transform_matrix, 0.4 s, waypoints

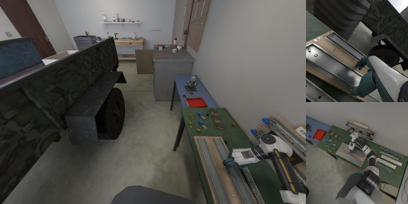R 373 -390 49, 0 0 -100, -16 99 0, 61, tips 15 10 124, 24 84 126, 6 87 125, -10 40 66, -22 39 60. Base. Camera 75 12 698, 75 16 -64, 20 -98 0
matrix: -0.986 -0.164 -0.005 0.373 -0.164 0.986 -0.002 -0.390 0.005 -0.001 -1.000 0.049; gripper: 0.061; thumb: 0.015 0.010 0.124; index: 0.024 0.084 0.126; middle: 0.006 0.087 0.125; ring: -0.010 0.040 0.066; little: -0.022 0.039 0.060
base: 0.000 0.000 0.000

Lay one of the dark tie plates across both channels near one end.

matrix: -0.986 -0.164 -0.005 0.373 -0.164 0.986 -0.001 -0.390 0.005 0.000 -1.000 0.090; gripper: 0.059; middle: 0.006 0.084 0.125; ring: -0.010 0.041 0.066; little: -0.021 0.039 0.059
base: 0.000 0.000 0.001
